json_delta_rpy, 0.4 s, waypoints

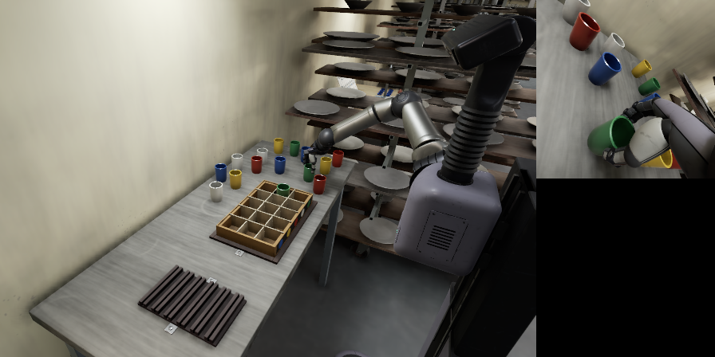R 518 -446 60, 0 0 -100, 71 -70 -1, 44, tips 12 9 105, 20 65 105, 5 66 105, -9 34 55. Base. Camera 145 703 696, 38 -77 -50, -89 -46 4

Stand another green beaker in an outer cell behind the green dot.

{"arm": {"position": {"x": 0.1, "y": -0.1, "z": -0.2}, "grip": 0.33, "thumb": {"thumb_x": 0.9, "thumb_y": 13.0, "thumb_z": -1.9}, "index": {"index_x": -1.3, "index_y": -6.6, "index_z": -0.3}, "middle": {"middle_x": 0.0, "middle_y": -7.1, "middle_z": -1.3}, "ring": {"ring_x": 0.0, "ring_y": 0.0, "ring_z": -4.7}}, "base": {"forward": 0.0, "left": 0.2, "turn_left": 0.0}}
